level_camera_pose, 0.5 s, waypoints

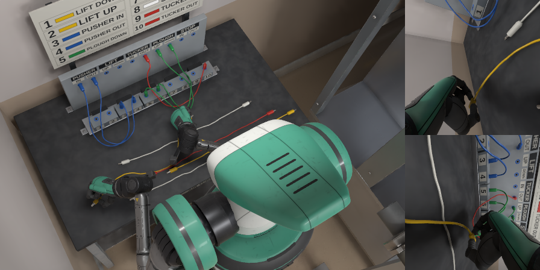R 48 1461 699, 47 74 48, -75 5 66, 2, tips 18 35 106, 18 58 108, 7 45 62, -10 43 56, -22 41 51. L -255 1429 377, -43 78 -46, 74 1 -67, 2, tips 18 -35 106, 18 -58 108, 7 -45 62, -10 -43 56, -22 -42 51. Base. Camera 1492, 6 91 40, 100 -7 0
R512865425547574548425505566002t500500500i500500500m500500500r500500500l500500500 L436857344457578454574501433002t500500500i500500500m500500500r500500500l500500500 B500500500

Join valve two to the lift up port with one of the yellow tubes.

R510852423546574549424504565000t501511493i502489493m500499500l501499500 L440845367477595477573500431000t500490494i502511493
